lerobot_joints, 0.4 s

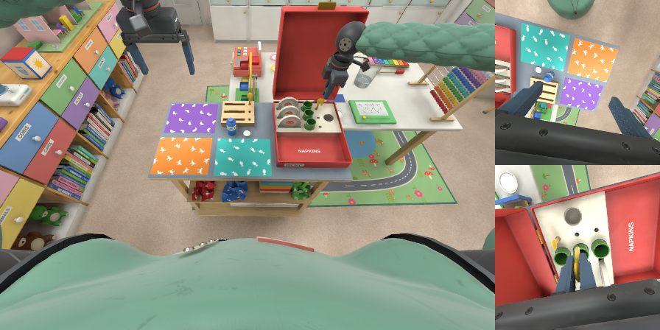R joints 92 55 -106 105 87 -75 -40, 755 -320 934, 0 1 -100, -100 1 0, 8. L joints 92 56 -78 130 -81 99 -105, 578 201 1163, 0 0 -100, 0 100 0, 110. Torso joints 721. Base. Head 0 60. Camera 129 -1 1462, 49 0 -87, 0 -100 0
{"right_j1.pos": 92.3, "right_j2.pos": 55.4, "right_j3.pos": -106.3, "right_j4.pos": 105.3, "right_j5.pos": 87.3, "right_j6.pos": -75.2, "right_j7.pos": -39.6, "right_grip.pos": 7, "left_j1.pos": 91.7, "left_j2.pos": 55.6, "left_j3.pos": -78.1, "left_j4.pos": 130.0, "left_j5.pos": -81.3, "left_j6.pos": 99.3, "left_j7.pos": -104.8, "left_grip.pos": 100, "t1.pos": 720.6, "forward.pos": 0.0, "left.pos": 0.0, "turn_left.pos": 0.0, "pan.pos": 0.0, "tilt.pos": 60.2}

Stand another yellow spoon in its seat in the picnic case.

{"right_j1.pos": 91.1, "right_j2.pos": 55.3, "right_j3.pos": -109.2, "right_j4.pos": 104.0, "right_j5.pos": 85.9, "right_j6.pos": -71.8, "right_j7.pos": -40.4, "right_grip.pos": 6, "left_j1.pos": 92.3, "left_j2.pos": 55.5, "left_j3.pos": -77.8, "left_j4.pos": 129.7, "left_j5.pos": -80.5, "left_j6.pos": 99.8, "left_j7.pos": -104.8, "left_grip.pos": 100, "t1.pos": 712.1, "forward.pos": 0.0, "left.pos": 0.0, "turn_left.pos": 0.0, "pan.pos": 0.0, "tilt.pos": 60.2}
